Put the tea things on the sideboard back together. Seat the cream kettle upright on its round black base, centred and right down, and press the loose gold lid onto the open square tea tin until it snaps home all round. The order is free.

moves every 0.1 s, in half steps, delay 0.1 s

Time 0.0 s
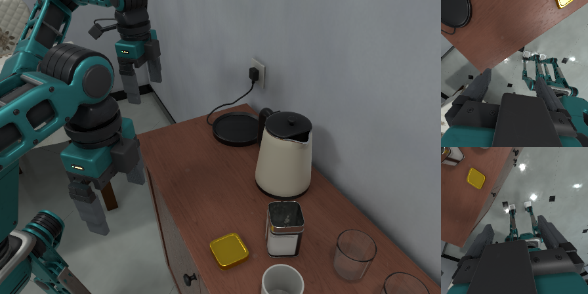C539 R459602339500600500467500406094e414558281 L454605429500600500467500406094e400560479

hold
L498512501500498497500
L498530504501494494500
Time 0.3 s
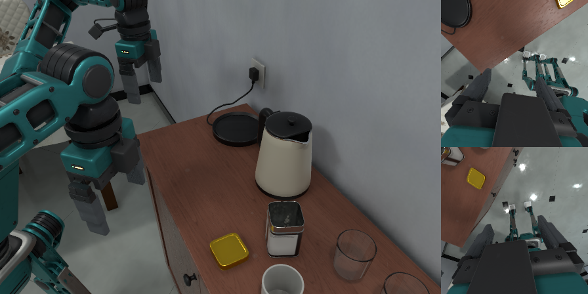C539 R459602339500600500467500406094e414558281 L454605429500600500467500406094e400560479

L499556506501486492500
L501584507502480486500
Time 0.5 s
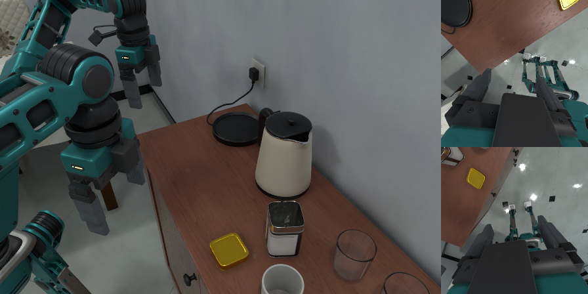C539 R459602339500600500467500406094e414558281 L454612430504600501472502404094e398563480

L505600503501476482500
L509604495501472479500
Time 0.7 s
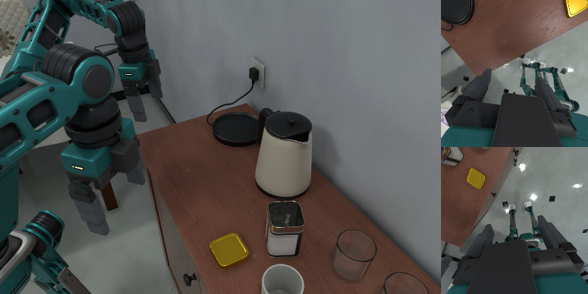C539 R459602339500600500467500406094e414558281 L454623431511599502481504402094e396565482

L514600486502470478500
L523592474501472479500
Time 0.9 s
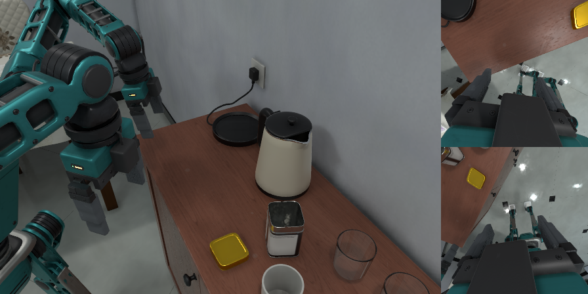C539 R459602339500600500467500406094e414558281 L456634429519598504493506400094e398565482

L531582465501476482500
L534570457500480484500
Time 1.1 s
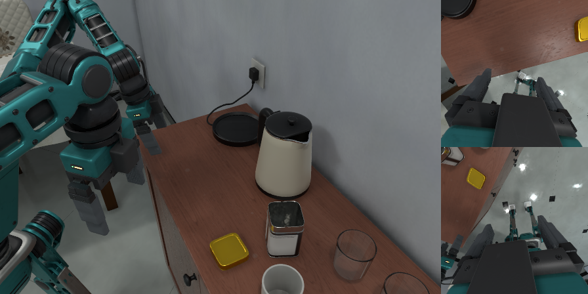C539 R459602339500600500467500406094e414558281 L458641427524597506501506400094e402567482

L532558454500482484500
L526542459500486487500
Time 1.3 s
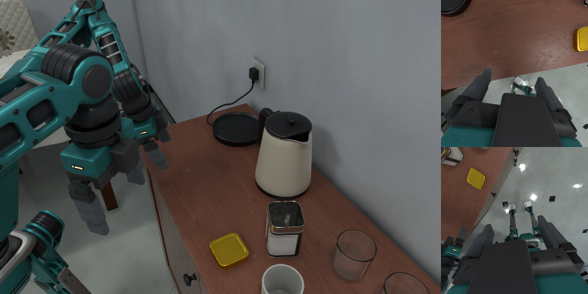C539 R459602339500600500467500406094e414558281 L462649422529595508508506401094e413578483

L522528467501488492500
L522522470501490494500e534628465
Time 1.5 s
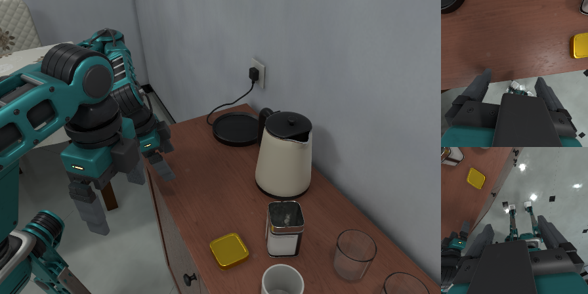C539 R459602339500600500467500406094e414558281 L465654417533594510515505401094e422608480

L522522467501492494500e533582461
L530524458501492492500e538584446
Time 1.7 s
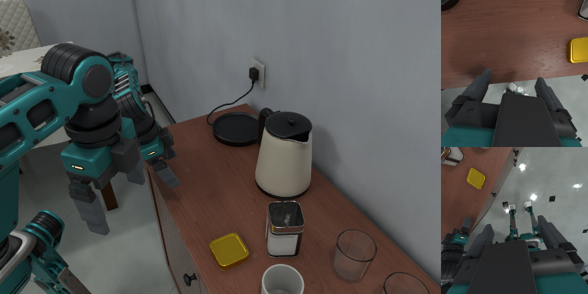C539 R459602339500600500467500406094e414558281 L467656413534593511518505402094e426618476

L544530436501488489500e555590422
L553530419501486489500e571564409
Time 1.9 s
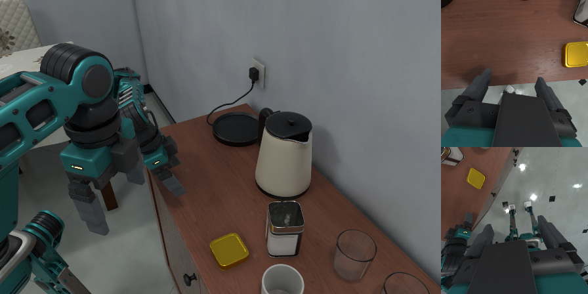C539 R459602339500600500467500406094e414558281 L472659406537592513523504403094e432628467

L556522411501486489500e575530408
L559518411501486489500e570516408
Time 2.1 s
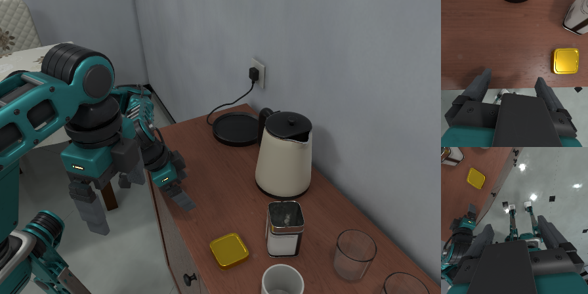C539 R459602339500600500467500406094e414558281 L478662396540590516529504404094e440632457

L559516411500486490500e556520404
L558516412500486490500e543522401
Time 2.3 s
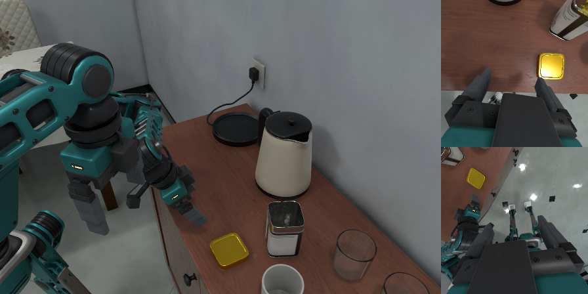C539 R459602339500600500467500406094e414558281 L485664386543588519534503406094e447634446

L558516412498486488500e535518403
L551514423500488490500e525510416
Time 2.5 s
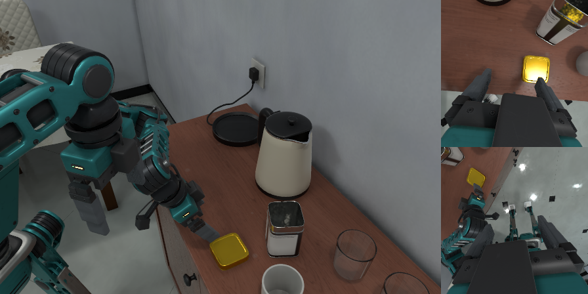C539 R459602339500600500467500406094e414558281 L491666376545587521539502408094e451636434

L536512445499492493500
L522508470499496496500
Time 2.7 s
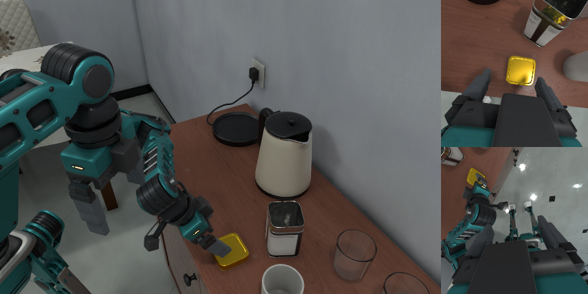C539 R459602339500600500467500406094e414558281 L495666371547585523542501409094e452636430

L508504488
hold
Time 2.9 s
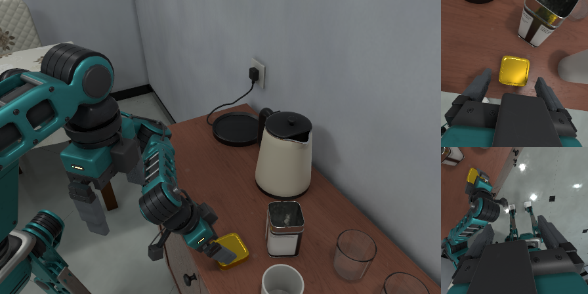C539 R459602339500600500467500406094e414558281 L496667368548585524543501410094e453636425

L501502502
L501502502
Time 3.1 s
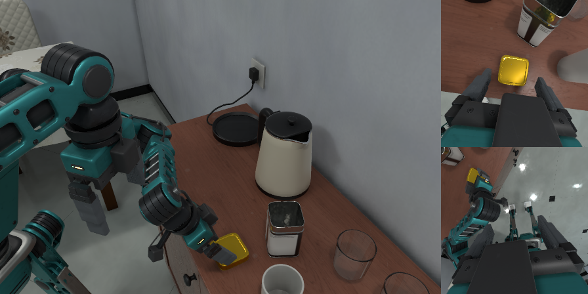C539 R459602339500600500467500406094e414558281 L496667368548585523543501410094e453636425

L503504503
L508506504
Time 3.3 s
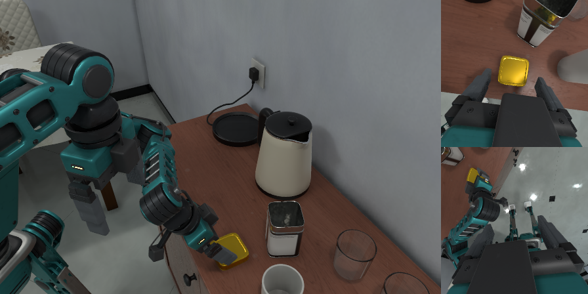C539 R459602339500600500467500406094e414558281 L497668368548585523543500410094e453637425

L516516507
L526528513
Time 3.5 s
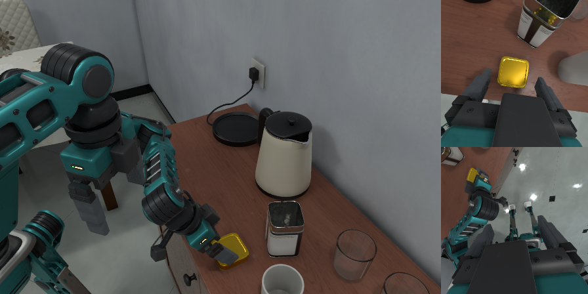C539 R459602339500600500467500406094e414558281 L498668369548585523543500410094e453637425

L526534513
L516538507
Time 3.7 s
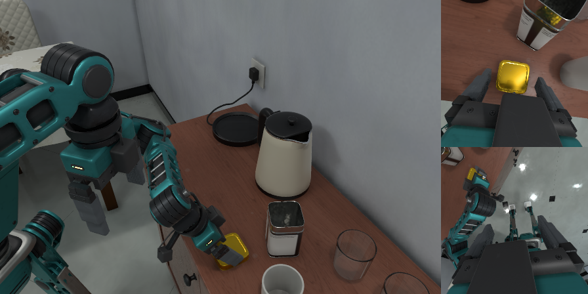C539 R459602339500600500467500406094e414558281 L501672370547585523543501410094e452637426

L505534503
L501524502
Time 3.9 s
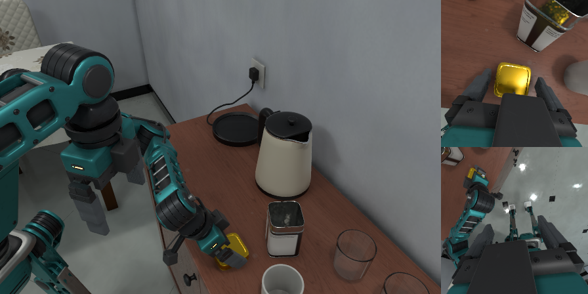C539 R459602339500600500467500406094e414558281 L502677371547585523543501410094e451639427

L500512500
L500504500
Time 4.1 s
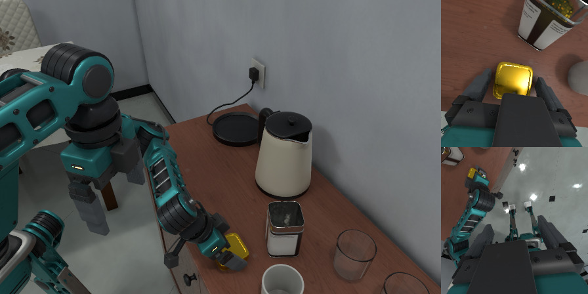C539 R459602339500600500467500406094e414558281 L502678371547585523543501410094e451639427

hold
L500500500499500498460
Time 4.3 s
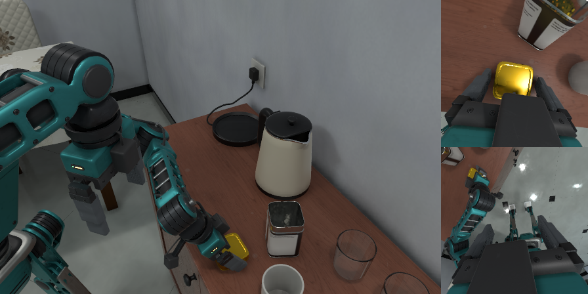C539 R459602339500600500467500406094e414558281 L502679371548585523543500410094e451639427

L500500500500500500460
L500500500500498500460
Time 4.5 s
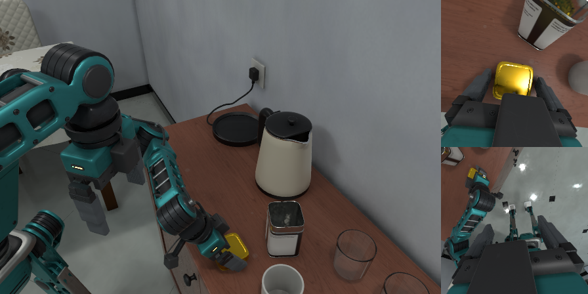C539 R459602339500600500467500406094e414558281 L502679371548585523543500410091e450639427

L500500500500500500460
L500500500500500500490
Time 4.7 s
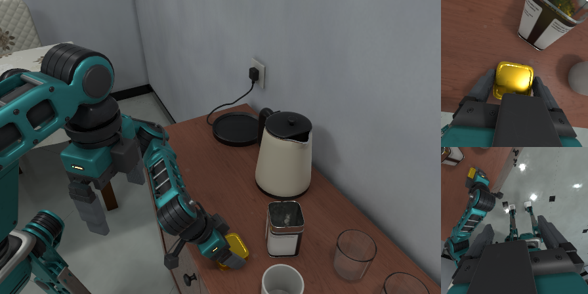C539 R459602339500600500467500406094e414558281 L502679371548585523543500410081e450639427

L500500500500500500490
L500500500500500500490
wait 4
L500484500
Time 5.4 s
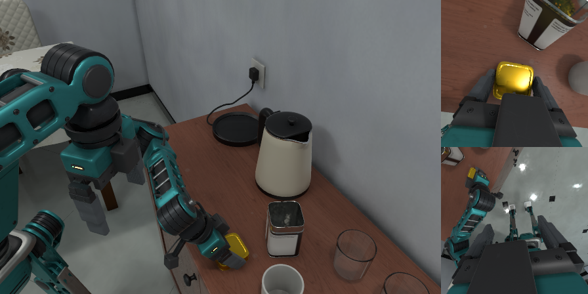C539 R459602339500600500467500406094e414558281 L502679371548585523543500410081e450639427

L500466500
L502440499500508500500e516474507
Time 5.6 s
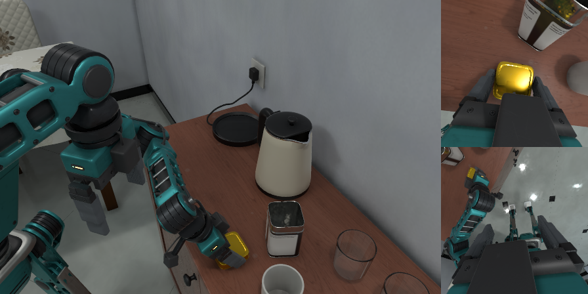C539 R459602339500600500467500406094e414558281 L502676371548585523543500410081e451639427

L503418497500514500500e522464511
L504406499500518500500
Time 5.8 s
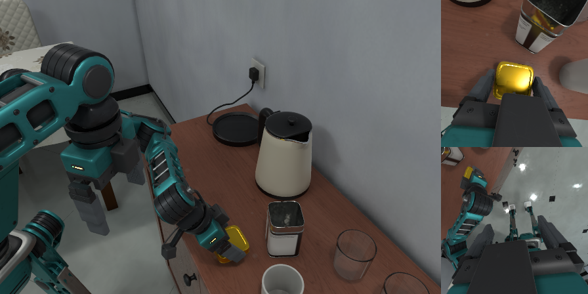C539 R459602339500600500467500406094e414558281 L503669371549585521540500408081e452636428

L509404498500522500500
L530414502500526500500
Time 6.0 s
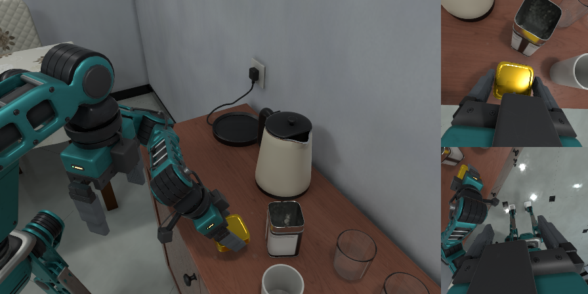C539 R459602339500600500467500406094e414558281 L503658371550585517532500405081e455632429

L552430507500528500500
L574460512500524500500
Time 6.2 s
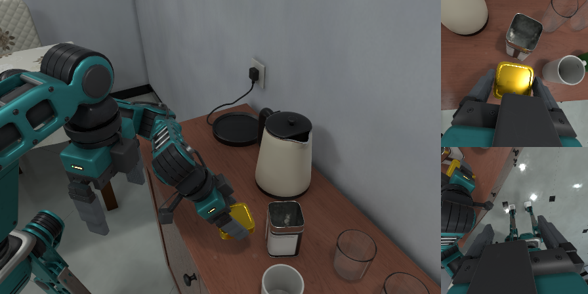C539 R459602339500600500467500406094e414558281 L509647371552585510520500402081e457626431

L590488512500520500500
L594502514500518500500
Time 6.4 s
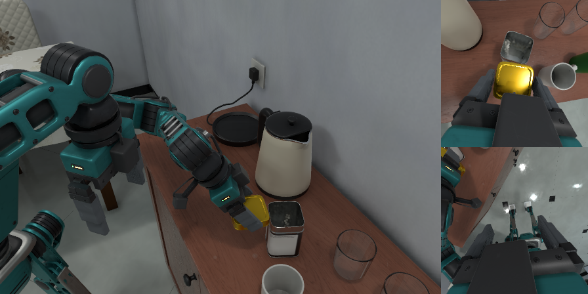C539 R459602339500600500467500406094e414558281 L516646372552585507514500401081e458624431

L589508515499516498500
L566508511500512497500e506486495
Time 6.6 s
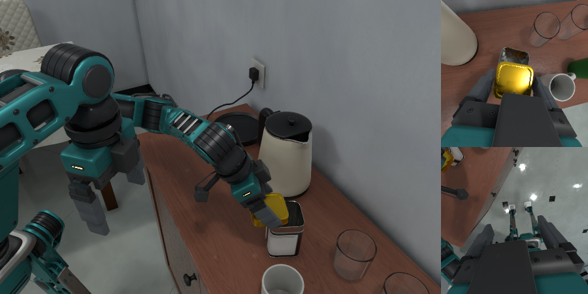C539 R459602339500600500467500406094e414558281 L526646374552585504507500400081e459622430

L541506506500508497500e505490496
L520502502e503494497
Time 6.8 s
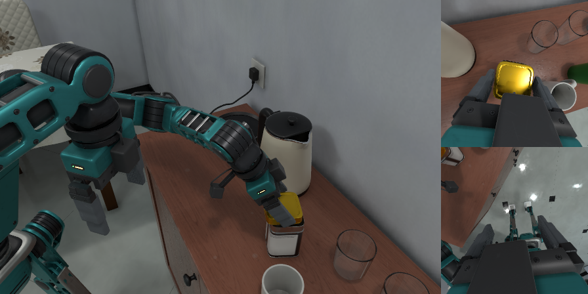C539 R459602339500600500467500406094e414558281 L534647375553585502502500400081e460620430

L506502501
hold
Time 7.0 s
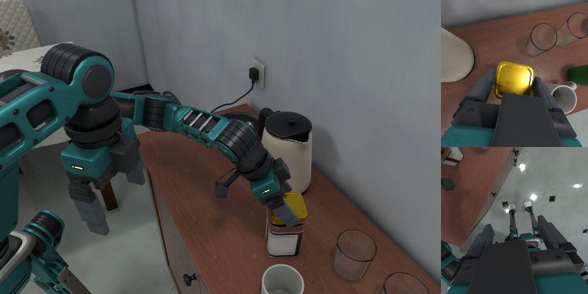C539 R459602339500600500467500406094e414558281 L534647375553585501502500400081e460620429

hold
L500508503
L500516503
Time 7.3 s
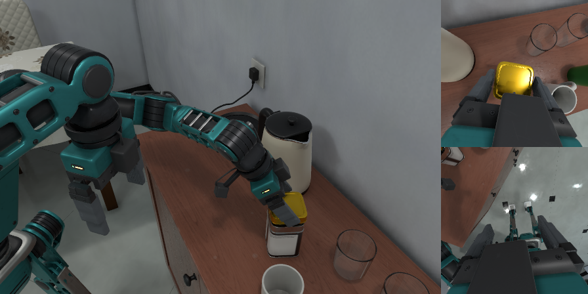C539 R459602339500600500467500406094e414558281 L534647375553585501502500400081e460620430

L500516503
L500512500
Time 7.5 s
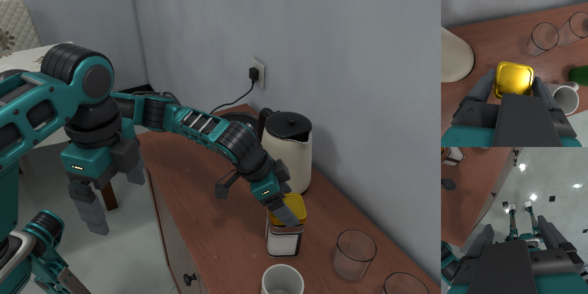C539 R459602339500600500467500406094e414558281 L534649376553585501502500400081e460621430

L500510500500502500500
L500512500
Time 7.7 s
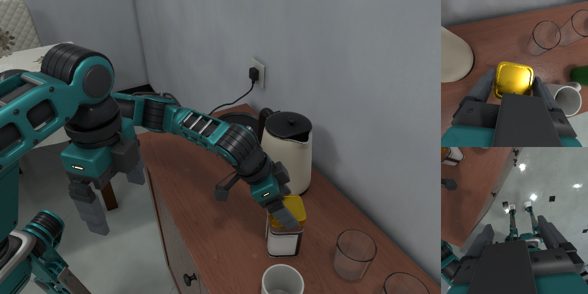C539 R459602339500600500467500406094e414558281 L534650376553585501502500400081e460621430

L500514500
L500514500
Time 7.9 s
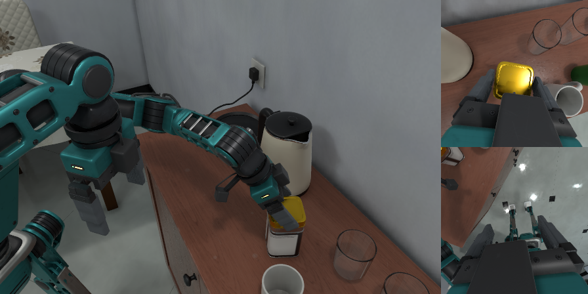C539 R459602339500600500467500406094e414558281 L534652376553585501501500400081e459622430

L500510500
hold
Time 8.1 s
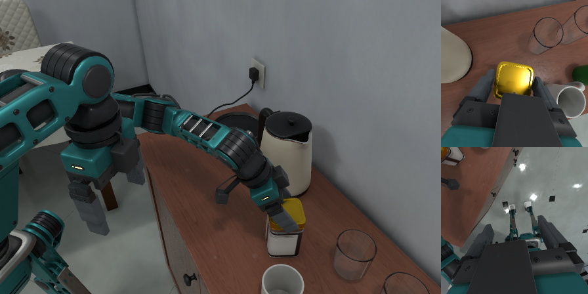C539 R459602339500600500467500406094e414558281 L534653376553585501501500400081e459622430

hold
hold
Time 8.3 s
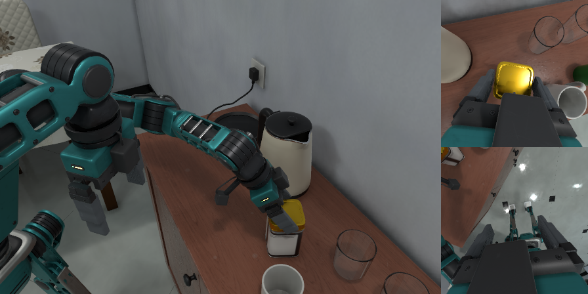C539 R459602339500600500467500406094e414558281 L534654376553585501501500400081e459622430

L500512500
L500522500
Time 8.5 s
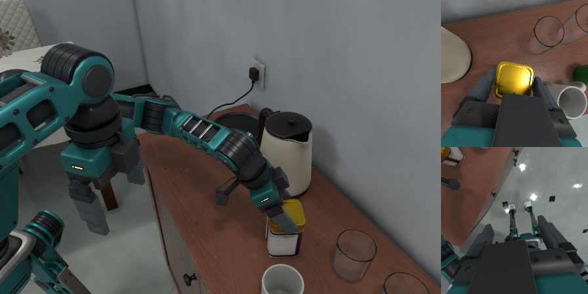C539 R459602339500600500467500406094e414558281 L534654376553585501501500400081e459622430

L500526500
L500534500
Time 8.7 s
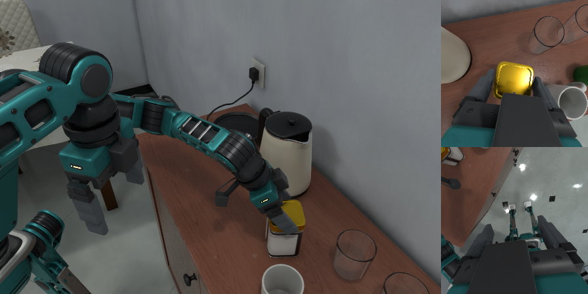C539 R459602339500600500467500406094e414558281 L534654376554584501501500400081e459623430

L500536500501500504500
hold
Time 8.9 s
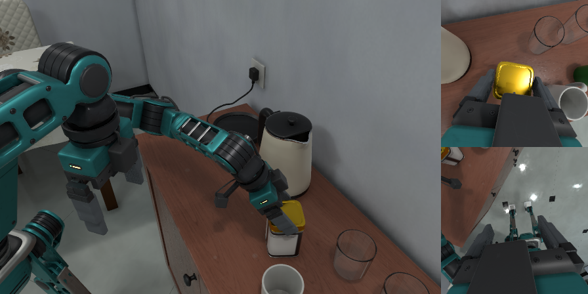C539 R459602339500600500467500406094e414558281 L534655376555584501502500400081e458623430

L500524500
L500506500499500506500
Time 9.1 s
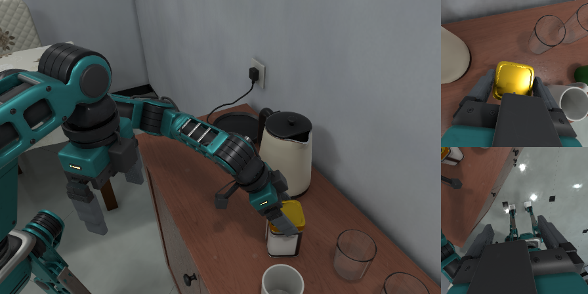C539 R459602339500600500467500406094e414558281 L534655376555584501502500400081e458624430

L498492501
L500480500
